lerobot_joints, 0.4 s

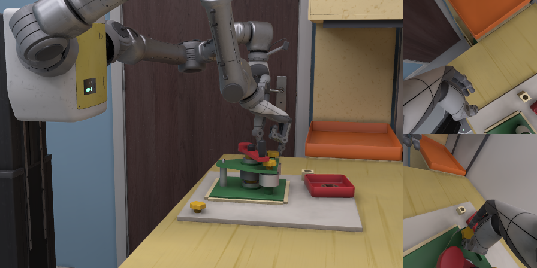R joints 121 25 -144 111 9 -25 149, 597 41 107, 2 2 -100, 88 48 2, 15, tips 15 28 134, 16 71 136, 7 49 67, -11 46 60. L joints 44 71 -30 123 93 -99 148, 548 289 188, 0 -71 -71, 0 -71 71, 30, tips 15 -27 135, 26 -74 136, 7 -74 135, -11 -43 71. Torso joints 743. Base. Camera 676 -1395 411, -18 97 -18, 98 18 0
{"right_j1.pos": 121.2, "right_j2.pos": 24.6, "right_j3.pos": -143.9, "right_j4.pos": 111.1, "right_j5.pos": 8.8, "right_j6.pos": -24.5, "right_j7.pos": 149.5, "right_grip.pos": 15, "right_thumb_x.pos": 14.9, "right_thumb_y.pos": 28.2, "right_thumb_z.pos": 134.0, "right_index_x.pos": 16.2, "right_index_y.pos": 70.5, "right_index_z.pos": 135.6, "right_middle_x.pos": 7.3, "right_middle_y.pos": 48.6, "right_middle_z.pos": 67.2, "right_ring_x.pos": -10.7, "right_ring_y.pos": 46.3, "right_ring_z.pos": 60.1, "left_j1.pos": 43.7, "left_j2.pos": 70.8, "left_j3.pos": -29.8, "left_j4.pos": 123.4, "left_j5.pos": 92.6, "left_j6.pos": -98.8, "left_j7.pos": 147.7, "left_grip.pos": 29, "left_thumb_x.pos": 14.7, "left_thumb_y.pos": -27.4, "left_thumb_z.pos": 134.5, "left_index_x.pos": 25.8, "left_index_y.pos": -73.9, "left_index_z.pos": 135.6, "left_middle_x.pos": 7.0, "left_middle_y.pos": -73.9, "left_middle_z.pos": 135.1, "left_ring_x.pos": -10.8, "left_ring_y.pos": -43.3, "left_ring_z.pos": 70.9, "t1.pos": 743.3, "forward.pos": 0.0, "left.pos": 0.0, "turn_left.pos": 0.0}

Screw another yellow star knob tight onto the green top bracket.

{"right_j1.pos": 121.1, "right_j2.pos": 24.9, "right_j3.pos": -143.8, "right_j4.pos": 111.1, "right_j5.pos": 8.0, "right_j6.pos": -24.3, "right_j7.pos": 148.7, "right_grip.pos": 14, "right_thumb_x.pos": 14.9, "right_thumb_y.pos": 27.3, "right_thumb_z.pos": 133.9, "right_index_x.pos": 15.5, "right_index_y.pos": 70.8, "right_index_z.pos": 135.6, "right_middle_x.pos": 7.2, "right_middle_y.pos": 47.9, "right_middle_z.pos": 68.0, "right_ring_x.pos": -10.6, "right_ring_y.pos": 45.9, "right_ring_z.pos": 60.2, "left_j1.pos": 43.7, "left_j2.pos": 70.8, "left_j3.pos": -29.8, "left_j4.pos": 123.5, "left_j5.pos": 92.6, "left_j6.pos": -98.8, "left_j7.pos": 147.8, "left_grip.pos": 29, "left_thumb_x.pos": 14.7, "left_thumb_y.pos": -27.7, "left_thumb_z.pos": 134.6, "left_index_x.pos": 25.7, "left_index_y.pos": -73.9, "left_index_z.pos": 135.6, "left_middle_x.pos": 7.0, "left_middle_y.pos": -73.8, "left_middle_z.pos": 135.5, "left_ring_x.pos": -10.8, "left_ring_y.pos": -43.9, "left_ring_z.pos": 70.3, "t1.pos": 743.3, "forward.pos": -0.1, "left.pos": 0.0, "turn_left.pos": 0.0}
